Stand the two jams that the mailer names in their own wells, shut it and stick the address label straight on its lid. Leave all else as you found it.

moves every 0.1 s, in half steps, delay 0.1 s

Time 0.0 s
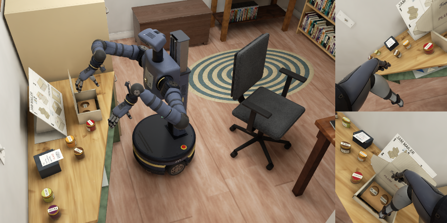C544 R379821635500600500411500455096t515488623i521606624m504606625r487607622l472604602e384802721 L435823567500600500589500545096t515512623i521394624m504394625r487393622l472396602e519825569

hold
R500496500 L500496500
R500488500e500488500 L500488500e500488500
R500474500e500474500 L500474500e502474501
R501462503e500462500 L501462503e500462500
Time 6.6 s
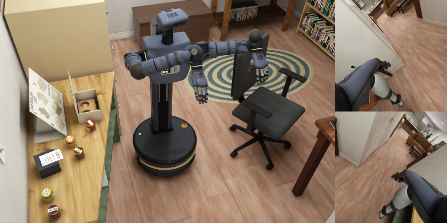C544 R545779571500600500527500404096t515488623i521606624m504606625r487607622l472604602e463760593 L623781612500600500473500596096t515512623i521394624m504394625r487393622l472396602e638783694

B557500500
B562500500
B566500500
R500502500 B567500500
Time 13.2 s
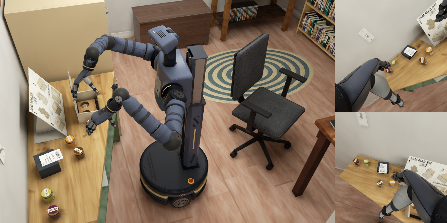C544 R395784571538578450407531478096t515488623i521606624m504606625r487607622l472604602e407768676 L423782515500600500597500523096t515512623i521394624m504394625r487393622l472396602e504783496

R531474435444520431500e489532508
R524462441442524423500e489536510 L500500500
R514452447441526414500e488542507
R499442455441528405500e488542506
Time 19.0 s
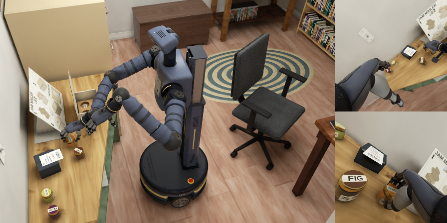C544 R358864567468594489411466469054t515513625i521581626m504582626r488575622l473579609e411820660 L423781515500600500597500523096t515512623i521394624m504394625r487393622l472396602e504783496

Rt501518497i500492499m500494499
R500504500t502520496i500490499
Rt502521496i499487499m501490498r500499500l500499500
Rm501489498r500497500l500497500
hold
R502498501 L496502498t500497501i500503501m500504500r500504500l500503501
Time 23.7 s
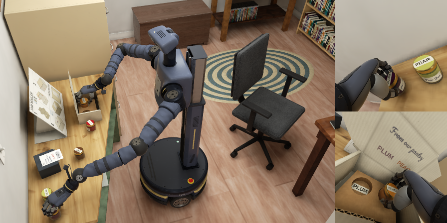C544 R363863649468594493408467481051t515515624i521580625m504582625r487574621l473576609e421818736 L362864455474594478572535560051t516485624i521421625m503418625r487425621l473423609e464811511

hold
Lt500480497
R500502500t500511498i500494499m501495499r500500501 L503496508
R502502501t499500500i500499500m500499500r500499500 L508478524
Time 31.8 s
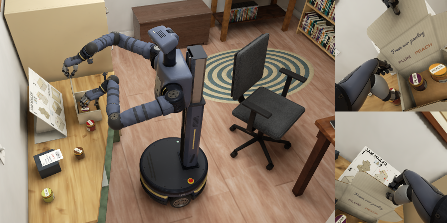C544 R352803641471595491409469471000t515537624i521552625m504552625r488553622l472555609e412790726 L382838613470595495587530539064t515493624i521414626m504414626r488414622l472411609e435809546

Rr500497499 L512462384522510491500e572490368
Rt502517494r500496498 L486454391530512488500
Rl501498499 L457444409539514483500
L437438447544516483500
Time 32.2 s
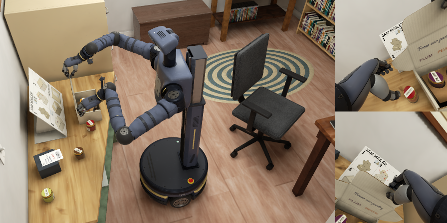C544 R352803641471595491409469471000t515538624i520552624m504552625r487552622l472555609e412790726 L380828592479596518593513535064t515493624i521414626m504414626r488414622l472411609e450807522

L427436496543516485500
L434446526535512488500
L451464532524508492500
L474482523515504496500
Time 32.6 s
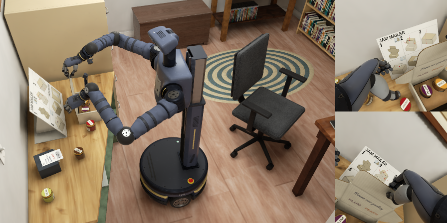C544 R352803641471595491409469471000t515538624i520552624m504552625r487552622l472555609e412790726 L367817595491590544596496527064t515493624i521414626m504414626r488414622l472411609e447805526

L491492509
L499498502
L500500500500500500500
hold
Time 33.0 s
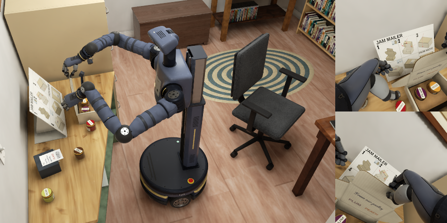C544 R352803641471595491409469471000t515538624i520552624m504552625r487552622l472555609e412790726 L366816596492588546596495527064t515493624i521414626m504414626r488414622l472411609e446806527

hold
R500498500
hold
hold
R501498498
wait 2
R519500507496500513500
R539506512491500529500
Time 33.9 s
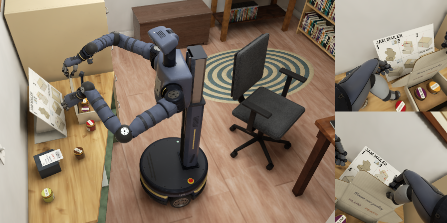C544 R353803641468594490411466471000t515538624i520552624m504552625r487552622l472555609e412791728 L366816596492588546596494527064t515493624i521414626m504414626r488414622l472411609e446806527

R556516518486500542500
R563528521483502549500e543546563 Le499500502
R559540520481502553500t501516494l500499500e545556555
R549550519483502554500e542566542
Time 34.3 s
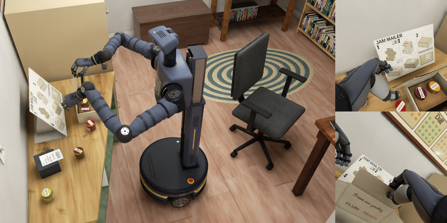C544 R364805645437575480429434477000t515539624i520553625m504552625r487553622l472556609e421800740 L366816596492588546596495527064t515493624i521414626m504414626r488414622l472411609e446805527

R537560516482500551500e539572530
R527564513483500549500t501513495i500492497m501494497l500497499
R517566510483502549500 L495502502
R512564508482502551500
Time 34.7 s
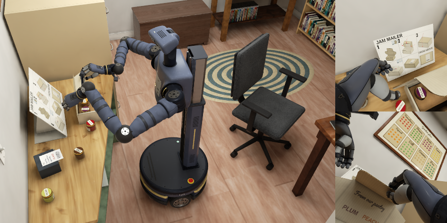C544 R371815647412538472464407488000t515540623i521553625m504553625r487553622l472554609e428814745 L366816596492588546596495527064t515493624i521414626m504414626r488414622l472411609e446806527

R506564505482502551500e512568484
R500562504484500552500
R496556503484500548500
R496546500487500536500
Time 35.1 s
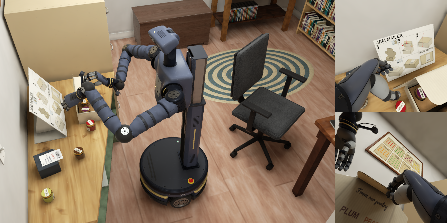C544 R372823647405504469496400499000t515539624i521553625m505553625r487552622l472554608e430828740 L366816596492588546596495527064t515493624i521414626m504414626r488414622l472411609e446806527

R494532499493500523500
hold
L501500498
hold
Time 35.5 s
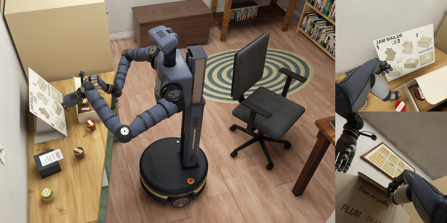C544 R372826647405492469507400502000t515539624i521552625m505553625r487552622l472554608e430831738 L366816596492588546596495527064t515493624i521414626m504414626r488414622l472411609e446806527

hold
R496492500502502486500t500508497i500496498m500497498r501498499 Lt500493500i500506500m500508500r500507500l500507500
R494474499508502470500t500501500i500499500m500499500r500499500 Lt500488500i500511500m500512500r500512500l500511500
R489456499514502458500t500499500i500502500m500502500r500502500l500501500e499450530 Lt500489500i500511500m500512500r500512500l500510499
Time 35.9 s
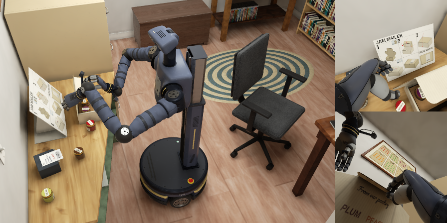C544 R371823647405507470494400498001t515537624i521553625m504553625r487552622l472554608e430829740 L366816596492588546596495527048t515485625i521422626m504423626r488422622l472420609e446806527

R486442498516500448500t500498500i500503500m500503500r500503500l500503500e493436528 Lt500490500i500512500m500512500r500512500l500510500
R490434497517500446500t500497500i500504500m500504500r500504500l500505500e490430526 Lt500491500i500506500m500506500r500505500l500505500
R500430500516498448500t500493500i500508500m500508500r500507500l499507500e488428516 Lt500497500i500506500m500505500r500505500l500505500
R503428517512496452500t500491500i500511500m500511500r500509499l499510501e503422530 Lt500496500l500504500
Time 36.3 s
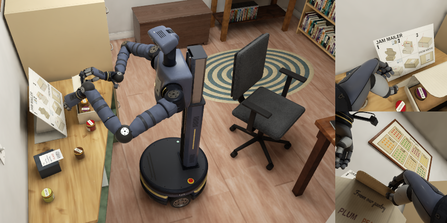C544 R370812647413541472461409488009t515534624i521558625m504558625r487557622l472559608e428815744 L366816596492588546596495527031t515476625i521430626m504431626r488430622l472427609e446806527

R499428544505492453500r500510500l499510501e532412549 L500498500t500497499i500504499m500502499
R487444560499488451500i500505501r500508500l501508500 L501498503t500498500i500501500e502492496
R475466566498488448500t500498500i500502501l501504500 Lt500499500e501494498
R463484564497488445500
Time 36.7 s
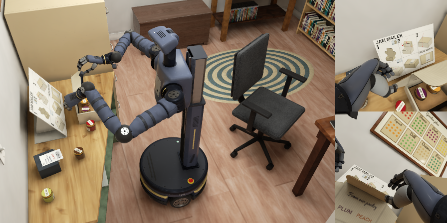C544 R368801658435569468433428482025t515527624i521567625m504567625r487568621l472569609e437798755 L366816596492588546596495527026t515474624i521433626m504433625r488432622l472430609e446805527

R452506559496486443500 L499502497
R439526553495486442500r501500500
R417544540495486440500
R398554527496486438500 L499504502
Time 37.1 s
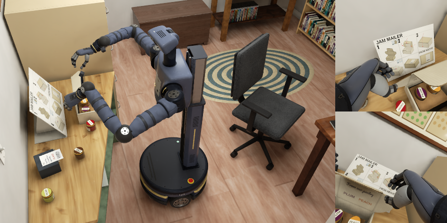C544 R356806669472588461411461476026t515526624i521567626m504567625r488568621l472570609e438794756 L366816596492588546596495527026t515474624i521433626m504433625r488432622l472430609e446805527

R406560519496486438500 L497518507
R429560519496486443500 L496534513
R460556514497488456500 L496538518
R484554506499492471500 L498536519
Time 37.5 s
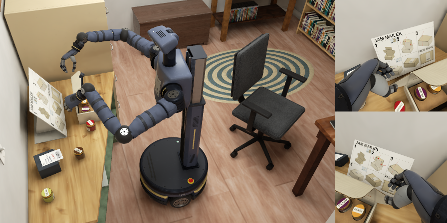C544 R342819672513590457406498467026t515526624i521567626m504567625r488568621l472570609e424795744 L365822598492588546596494527026t515474624i521433626m504433625r488432622l472430609e445808528

R499546497500498482500 L498530517
R503536493 L499526515
R503522493501500498500 L500516509
R504510497
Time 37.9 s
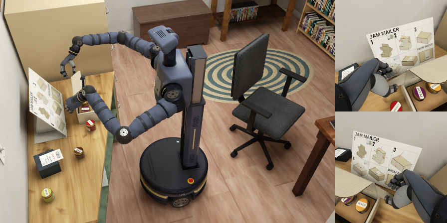C544 R342827671521588458406506466026t515526624i521567626m504567625r488568621l472570609e422798742 L365827601492588546596495527026t515474624i521433626m504433625r488432622l472430609e445811530

L500500500
hold
L500500500
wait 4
R502500501
hold
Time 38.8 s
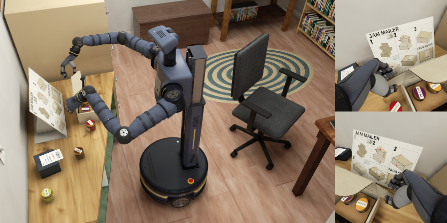C544 R342827671521588458406506466026t515526624i521567626m504567625r488568621l472570609e422798742 L365827601492588546596495527026t515474624i521433626m504433625r488432622l472430609e445811530

hold
hold
R502502501t500505500i500494500m500496500r500496500l500495500 Lt500495500i500507500m500504501r500505500l500505500
R504502502 L498498499
Ri500494499m500496500r500496500l500495500 Lt500495500i500507499m500505500r500505500l500506500
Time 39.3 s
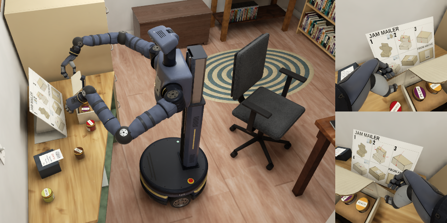C544 R343827671521588458406506466017t515530624i521562626m504564625r488565621l472565609e423798742 L364827601492588546596495527017t515470624i521439626m504437626r488437622l472435609e445811530

R503500499t500504500i500494499m500496500r500496500l500494500 Lt500495500i500507500m500506500r500505500l500506500
R503500499t500504500i500495500m499496500r500496500l500494500 Lt500496500i500506500m500506500r500505500l500506500
R503500499500502500500m499495500r500496500l500494500 Lt500495500i500506500m500505500r500505500l501506500
R508500502499514497500t499504500i500496500m500495500r500496500l500494500 L507500503501488498500t500495500i500506500m500506500r500506500l501506500
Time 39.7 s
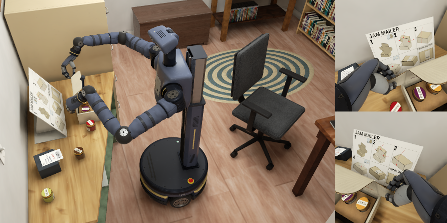C544 R343827671521588458406506466009t516534624i521557625m504559625r488561621l472559609e423798742 L364827601492588546596495527007t515465625i521445626m504443626r488442622l472441609e445811530

R516500503500530496500t499504500i500495500m500495500r500496500l500494500 L514500507502474496500t500495500m500506500r500506500l500506500
R524498505500544496500t500504500i500495500m500495500r500495500 L522500510503462495500t500495500i499501499m500505500r500506500
R530498501499552493500t500504500i500496500m500495500r500495500 L525500517504454495500t500495498i499504498m500501499r500503499l500506500e483492521
R531500500498556490500t500501500i500498500m500499500r500494500l500497500 L525500521508450493500t502486495i499507498m501502498r500503499
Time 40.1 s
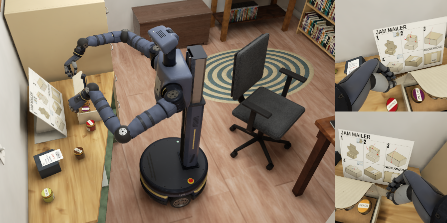C544 R347827672511587453401509495001t514537625i521553626m504554626r488556622l472553609e428796748 L368827603483588545586491550001t514463625i521448625m503447626r487446623l472448610e443810532

R531500495495556487500t501509497i499495498m501498498r500499499l500497500e510488511 L522500524509450491500t504479491i499511496m501505497r501505498
R529502490494554484500t503517493i499492496m501496497r500497499e502486501 L520500527511452490500t504478491m501506497
R530500483493554483500t504522491i499489495m500495497r500496498 L518500531516454490500t504477491i499512495m500507497
R531500477487552481500t504520492r500497499 L514500536520456490500
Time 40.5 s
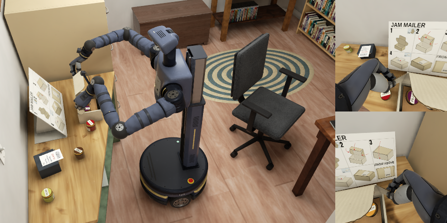C544 R353828671499585447408520534000t514540624i521553626m504554625r487554622l472550609e429794749 L372828607473585545562480576000t514462624i521450625m504448625r488449622l472451610e438811540

R528502474484550479500t504519492i499486494m500494497r501497499l500499500 L510502538523456489500t505477491m500505498r500502499
R525502470482548478500 L507502541527458491500m501503498r500502499e481496540
R523504467479546479500i498486494m501495498 L502504543528462493500e484482528
R522504464477534487500 L501506540525472499500e489482519
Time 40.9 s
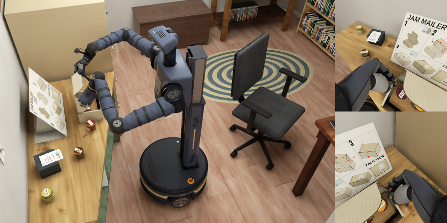C544 R357827666488578439430537561001t517538624i523555626m504554625r488551621l472550609e426794746 L373827614462579549534463586001t517465625i521448626m504449624r488451621l472451610e435810547

R525510466479522497500 L504510538517482506500t501474490m500501500e494496513
R533520478483508512500 L518520531507494519500
R541532489486498524500t498521491i497482493 L532530526497502530500t498472489i499512495m500502499
R548546497485492535500 L542544523491506538500e515546492
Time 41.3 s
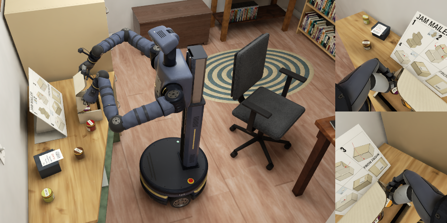C544 R362829665473569433435538566004t518537625i523558627m504555625r488551621l472550609e430797750 L376830618447571547530463588003t519467626i520448626m505451624r488452620l472451610e435812548

R548556501485490541500 L546552520488508543500
R545564504486490542500m500495498 L543560516485508544500t496472489
R539564503489490541500 L534562512484508543500e523562498
R529556500492490534500 L525554508485508535500e527570504
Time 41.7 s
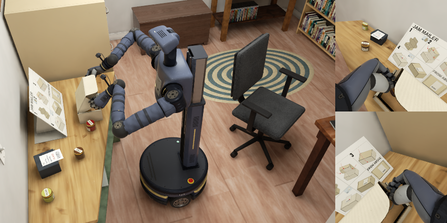C544 R371840668453549427423517561004t515537624i522556627m504555626r488551621l472550609e444802759 L386840620426554541542488590002t517467626i520448626m505452623r488452620l472451610e439822546

R519546498494490526500 L517542506490508526500e527560500
R510530494496492513500 L509526504495506515500e521542499
R504518491497494505500 L502514505e515528501
R502512492 L499508506499504502500
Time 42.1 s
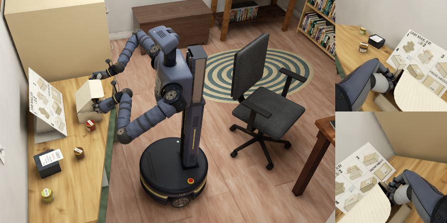C544 R373844669449542425420510559004t515537624i522556627m504555626r488551621l472550609e448805761 L388844620422548540544495590002t517466626i520448626m505452623r488452620l472451610e443832546

Lt497472489i500511496
L497504505
hold
Rt501518493i498486495m500496498 Lt496474490i500510497
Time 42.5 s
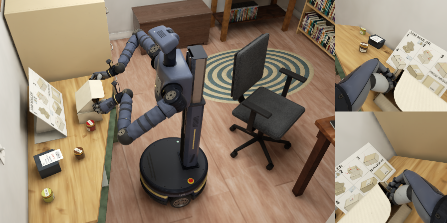C544 R373844669449541425420510559004t515537624i522556627m504555626r488551621l472550609e448805761 L388844620421547540544496590002t516466626i521448626m505451623r488452620l472451610e444833546

Rt500507498i499495498m500498499 Lt496477491i500508497m500501500r500499500
Rt500499500i500501500m500501500r500501500l500501500 Lt495480492i500508497m500500501
Rt500498500i501502500m500502500r500502500l500502500 Lt495483494i499509497m500501500r500499501
Rt500497500i500503500m500504500r500504500l500504500 Lt496485495m500501500r500499501
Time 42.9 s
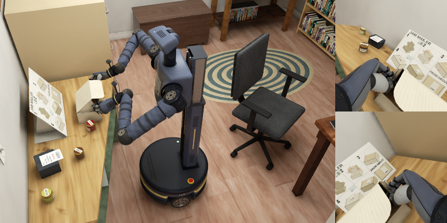C544 R374844668450542424419510558008t515534625i522559627m504556626r488552621l472550609e448805761 L388845620422547540544496590003t516465625i522444627m504450624r488451621l472451610e444833546

Rt499497499i500503499m500505500r500505500l500505500 Lt496486495
Rt500494500i499507499m500507500r500509501l499513500 Li499510497
Rt500497500i499506499r500508501l500509500 Lt496487496i499509497
Rt500499500i499504499l500507500
